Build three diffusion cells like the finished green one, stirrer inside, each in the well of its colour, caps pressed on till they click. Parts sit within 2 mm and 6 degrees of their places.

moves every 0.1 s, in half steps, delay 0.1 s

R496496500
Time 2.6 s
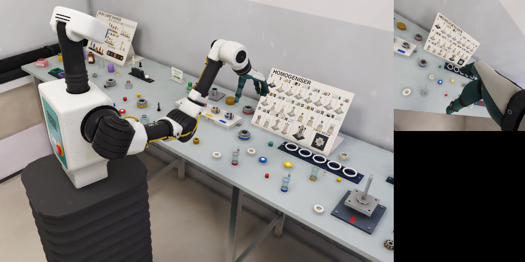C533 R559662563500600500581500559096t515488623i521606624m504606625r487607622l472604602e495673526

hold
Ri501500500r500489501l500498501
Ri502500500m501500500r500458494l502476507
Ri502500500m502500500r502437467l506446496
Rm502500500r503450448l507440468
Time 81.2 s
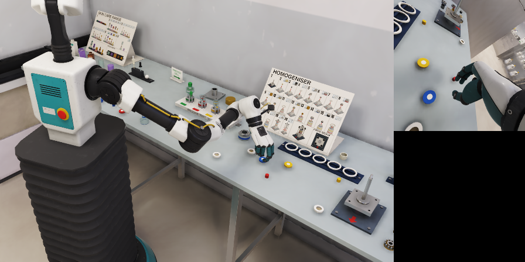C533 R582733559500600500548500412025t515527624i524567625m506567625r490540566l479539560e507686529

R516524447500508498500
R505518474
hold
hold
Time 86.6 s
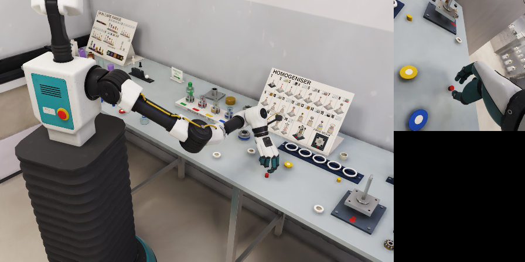C533 R585738551500600500543500410026t515526624i524567625m506567625r490540566l479539559e508683525

R494536500
R496540502
R496536502
R496526500
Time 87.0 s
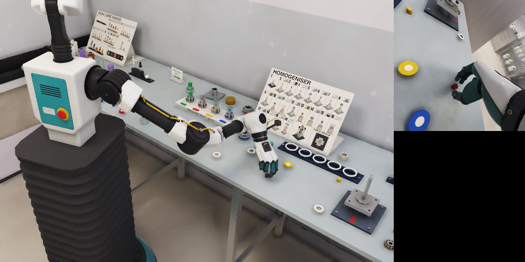C533 R585745551499600500543500410026t515526624i524567625m506567625r490540566l479539559e506688528

hold
R496502498
hold
hold
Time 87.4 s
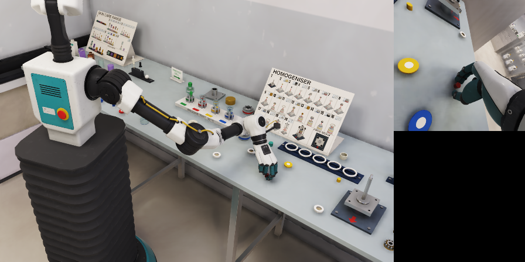C533 R585748551500600500543500410026t515526624i524567625m506567625r490540566l479539559e505690530

Rt500505500i500495500m500495500
hold
Rt500505500i500495500m500495500
Rt500505500i500494500m500495500
Rt500505500i500495500m500495500
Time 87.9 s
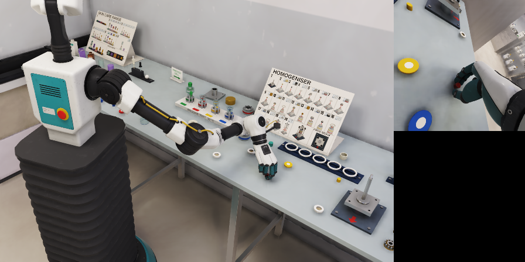C533 R585748551500600500543500410017t515530625i524562625m506562625r490540566l479539559e505690530

Rt500506500i500494500m500495500
Rt500506500i500494500m500495500
Rt500503499i500498499m500499499
Rt500506498i499498499m500498499r500501498l500500499
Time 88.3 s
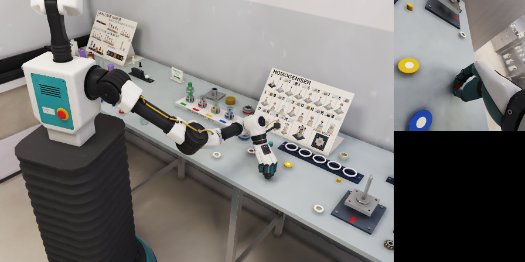C533 R585748551500600500543500410010t515532625i524556626m506557626r490540566l479539559e505690530

Ri499499499l500500498
Rr500500497l500500497
Rr500500497
hold
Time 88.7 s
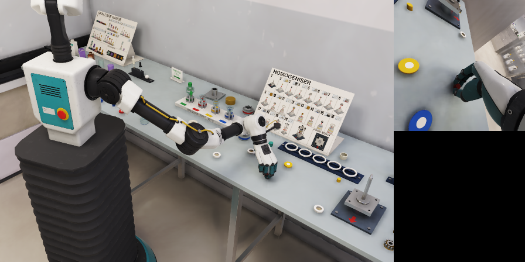C533 R585748551500600500543500410009t515533625i524557626m506557626r490541564l479539557e505690530

hold
R485492519500498500500
R474484545500494500500
R459474577500486498500
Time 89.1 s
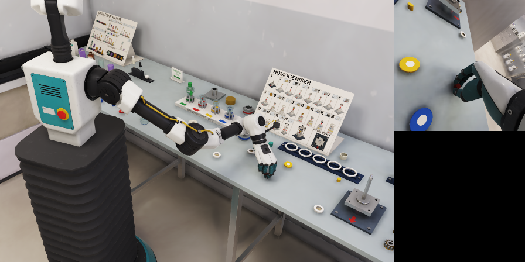C533 R584748553499600500544501410009t515533625i524557626m507557626r490541562l479539556e505690530

R448466598500480498500
R438460614500476500500
R436458624500472500500
R435458624500468500500
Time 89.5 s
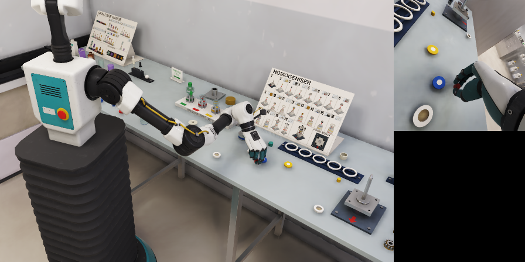C533 R573741575500600500557500418009t515533625i524557626m507557626r490541562l479539556e500697538

R436460624500466500500
R438460622500464500500
R438462622500464500500
R438460620500462500500
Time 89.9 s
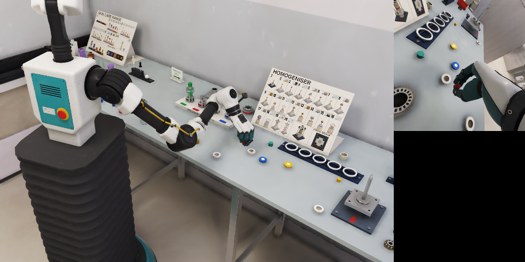C533 R563735595500600500572500431009t515533625i524557626m507557626r490541562l479539556e495702549

R438460620500462500500
R438460618500460500500
R438462618500460500500
R438462616500460500500
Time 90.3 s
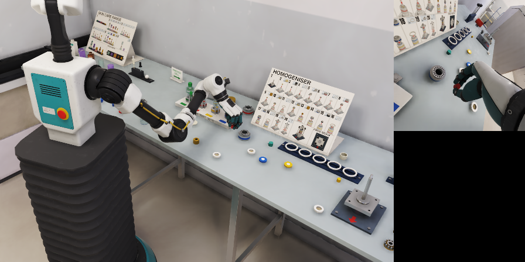C533 R552728618500600500587500451009t515533625i524557626m507557626r490541562l479539556e485706567

R438460618502462500500
R438460618502462500500
R438460618502464500500
R438460620500464500500
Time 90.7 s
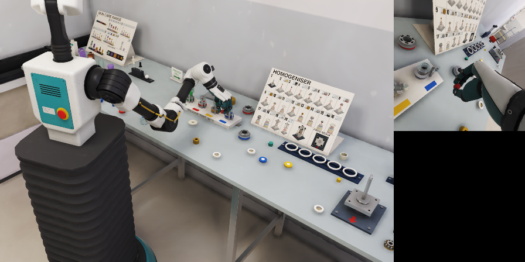C533 R541721640500600500597500474009t515533625i524557626m507557626r490541562l479539556e475704583

R436460622500466500500
R434460624502468500500
R436464622502470500500
R440484614502474500500
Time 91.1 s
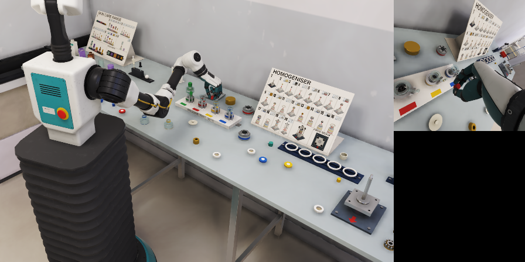C533 R529714664500600500600500496009t515533625i524557626m507557626r490541562l479539556e465695599

R446510598502480498500t501505499m500497498
R462534567502486498500
R479542533
R494532508
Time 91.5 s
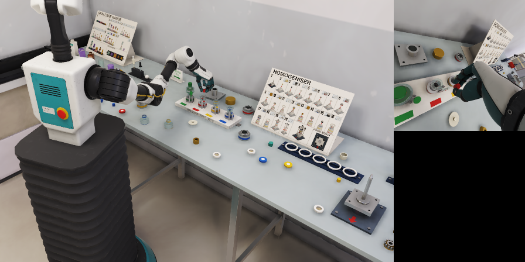C533 R520717681500600500600500509009t516533625i524557626m507557625r490541562l479539556e459686609

hold
hold
hold
R498496498500498500500
hold
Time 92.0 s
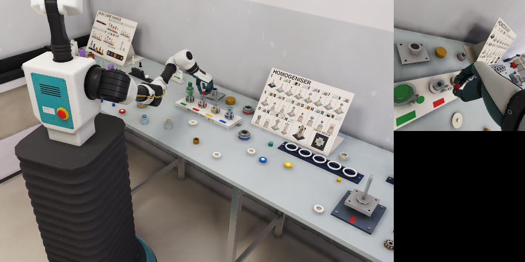C533 R520720681500600500600500509009t516533625i524557626m507557625r490541562l479539556e458687608

R498500498
R498510498
R498520498
R498528498
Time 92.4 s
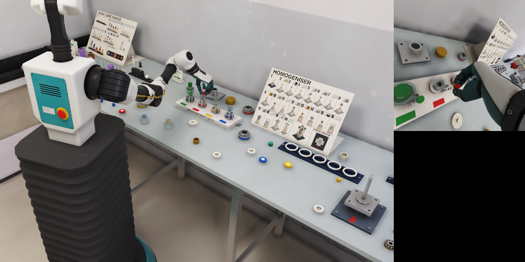C533 R520721681500600500600500510009t516533625i524557626m507557625r490541562l479539556e458687608

R498528498
R498524498
R498514498
hold
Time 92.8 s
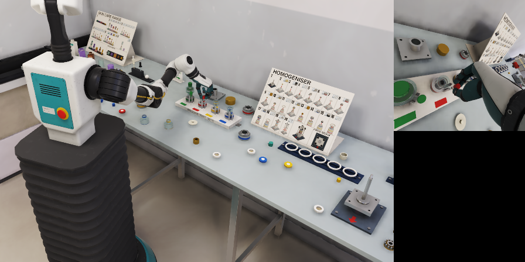C533 R520727681500600500600500510009t516533625i524557626m507557625r490541562l479539556e458688607

hold
hold
R498498500
Rt500504499m500499499
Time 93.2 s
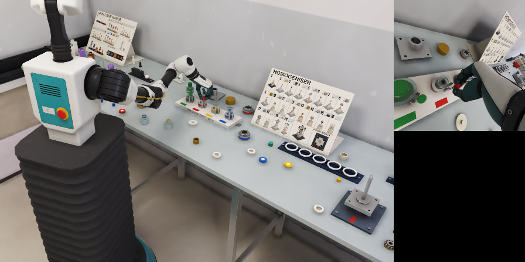C533 R520727681500600500600500510009t516533625i524557626m507557625r490541562l479539556e458688607

R498496500t500501500i500499500m500499500
R496494498t500499500i500501500m500501500
Rt500497500i500503500m500503500
R496492498t500495500i500506500m500505500
